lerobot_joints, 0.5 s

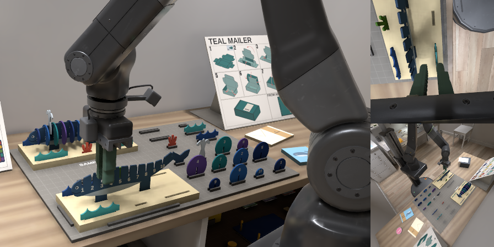R joints -29 36 105 0 40 128, 443 141 103, 0 0 -100, -99 16 0, 14. Torso joints 476. Base. Camera -161 562 487, 65 -67 -35, -69 -72 9
{"j1.pos": -29.3, "j2.pos": 35.6, "j3.pos": 104.7, "j4.pos": 0.1, "j5.pos": 39.7, "j6.pos": 128.4, "grip.pos": 13, "t1.pos": 476.3, "forward.pos": 0.0, "left.pos": 0.0, "turn_left.pos": 0.0}

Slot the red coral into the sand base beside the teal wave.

{"j1.pos": -13.1, "j2.pos": 35.9, "j3.pos": 98.3, "j4.pos": 0.0, "j5.pos": 45.8, "j6.pos": 112.2, "grip.pos": 13, "t1.pos": 476.3, "forward.pos": -0.1, "left.pos": 0.1, "turn_left.pos": 0.0}
